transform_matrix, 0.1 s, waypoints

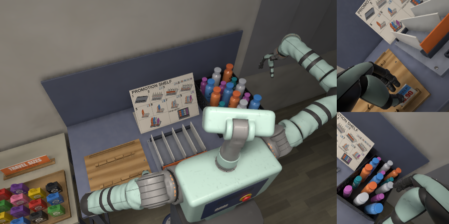R 396 -482 503, -24 8 -97, 97 -8 -24, 81, tips 13 -10 103, 18 89 104, 3 90 105. L 271 214 53, 8 0 -100, -100 1 -8, 13, tips 13 -26 105, 20 -52 105, 5 -52 105. Base. Camera -278 297 1348, 58 -22 -79, -37 -93 -1
right matrix: 0.096 0.967 -0.236 0.396 0.994 -0.080 0.075 -0.482 0.054 -0.242 -0.969 0.503; gripper: 0.081; thumb: 0.013 -0.010 0.103; index: 0.018 0.089 0.104; middle: 0.003 0.090 0.105
left matrix: -0.015 -0.997 0.075 0.271 -1.000 0.015 0.000 0.214 -0.002 -0.075 -0.997 0.053; gripper: 0.013; thumb: 0.013 -0.026 0.105; index: 0.020 -0.052 0.105; middle: 0.005 -0.052 0.105
base: 0.000 0.000 0.000

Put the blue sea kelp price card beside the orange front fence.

right matrix: 0.090 0.968 -0.234 0.396 0.994 -0.075 0.074 -0.482 0.054 -0.239 -0.969 0.503
left matrix: -0.014 -0.997 0.075 0.271 -1.000 0.015 0.000 0.214 -0.002 -0.075 -0.997 0.040; thumb: 0.012 -0.026 0.105; middle: 0.005 -0.053 0.105
base: 0.000 0.000 -0.001
